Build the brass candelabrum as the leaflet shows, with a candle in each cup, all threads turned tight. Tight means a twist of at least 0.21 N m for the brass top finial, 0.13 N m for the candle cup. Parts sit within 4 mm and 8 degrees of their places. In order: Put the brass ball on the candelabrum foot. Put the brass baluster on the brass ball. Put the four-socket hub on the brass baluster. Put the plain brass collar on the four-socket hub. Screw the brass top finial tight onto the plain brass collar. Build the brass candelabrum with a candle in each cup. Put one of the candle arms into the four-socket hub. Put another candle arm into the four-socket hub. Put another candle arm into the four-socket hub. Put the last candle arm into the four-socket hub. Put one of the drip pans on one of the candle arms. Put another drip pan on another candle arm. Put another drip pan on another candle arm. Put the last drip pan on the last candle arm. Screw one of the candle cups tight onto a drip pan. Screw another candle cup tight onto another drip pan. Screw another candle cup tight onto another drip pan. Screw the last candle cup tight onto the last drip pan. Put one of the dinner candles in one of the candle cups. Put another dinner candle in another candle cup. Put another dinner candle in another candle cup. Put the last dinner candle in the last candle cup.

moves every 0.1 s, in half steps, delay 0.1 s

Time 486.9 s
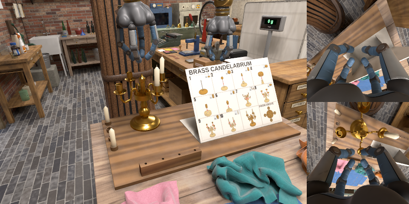C527 R484544432506600507599495488033t500473679i527500679m500526679r473500679e376458425 L574560484500600500589500546040t500530679i530500679m500470679r470500679e629442559

R405524539495482506500
R407526538495482506500
R413540536496484505500
R421554531497486502500
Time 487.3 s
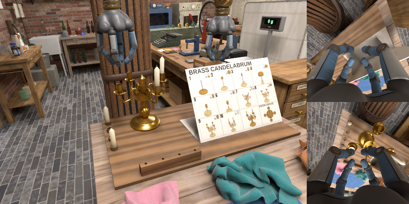C527 R463549440502600502600498502033t500473679i527500679m500526679r473500679e360457430 L574560484500600500589500546040t500530679i530500679m500470679r470500679e629442559

R433570523497490502500e457526523
R450584516e474540516
R462592509e486552512
R470596506e491556511
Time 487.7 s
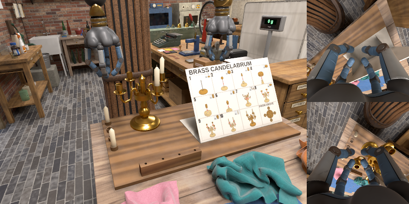C527 R449565445501600500600499509033t500473679i527500679m500526679r473500679e349463436 L574560484500600500589500546040t500530679i530500679m500470679r470500679e629442559

R477596506
R486594505
R491578504
R495554503
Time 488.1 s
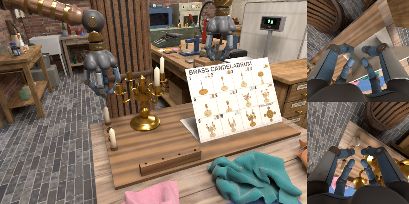C527 R444586446500600500600500509033t500473679i527500679m500526679r473500679e347476438 L574560484500600500589500546040t500530679i530500679m500470679r470500679e629442559

R498530501
hold
hold
hold
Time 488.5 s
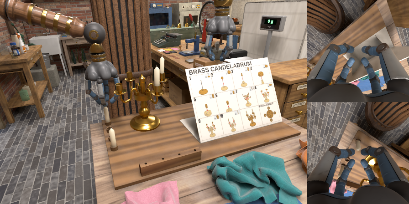C527 R443594446500600500600500509033t500473679i527500679m500526679r473500679e348482439 L574560484500600500589500546040t500530679i530500679m500470679r470500679e629442559

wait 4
R500500503
hold
hold
hold
R493520507
R489544512
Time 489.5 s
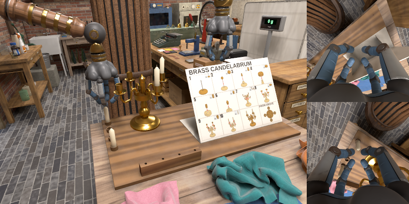C527 R444594446500600500600500509033t500473679i527500679m500526679r473500679e348482439 L574560484500600500589500546040t500530679i530500679m500470679r470500679e629442559

R488554511e508530504
R488552511
R493546507500500500500
R497540502
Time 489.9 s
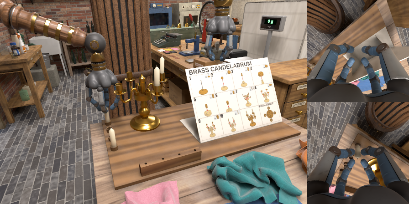C527 R441605448500600500600500509033t500473679i527500679m500526679r473500679e348488441 L574560484500600500589500546040t500530679i530500679m500470679r470500679e629442559

R497534502
R498524504
R498512501
hold
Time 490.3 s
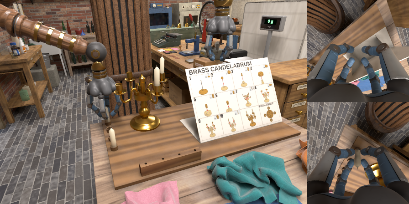C527 R441613448500600500600500509033t500473679i527500679m500526679r473500679e349493442 L574560484500600500589500546040t500530679i530500679m500470679r470500679e629442559

hold
hold
Rt500506500i496500500m500495500r505500500
hold
Rt500506500i495500500m500495500r506500500
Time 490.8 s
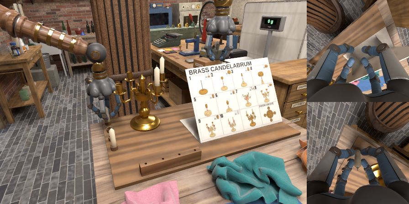C527 R441613448500600500600500509029t500476679i525500679m500524679r475500679e349494442 L574560484500600500589500546040t500530679i530500679m500470679r470500679e629442559

Rt500506500i495500500m500494500r506500500
Rt500506500i495500500m500495500r506500500
Rt500506500i495500500m500494500r506500500
Rt500501499i495500500m500499499r506500499
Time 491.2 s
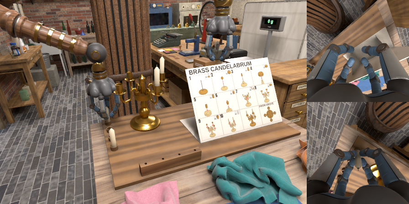C527 R441613448500600500600500509017t500483680i520500679m500519680r481500680e349494442 L574560484500600500589500546040t500530679i530500679m500470679r470500679e629442559

Ri495500500r501500499
Rt500506497i496500498m499493497r506500497
Rt500510496i491500494m499487494r511500494
Rt500512495i488500492m500484493r516500492
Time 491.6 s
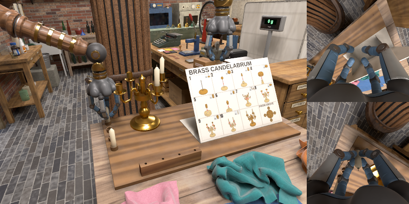C527 R441613448500600500600500509016t500483679i518500680m500519680r482500680e349494442 L574560484500600500589500546040t500530679i530500679m500470679r470500679e629442559

Rt500509496i490500494m500487494r513500494
hold
Rm500487493
Rt500509495r512500493
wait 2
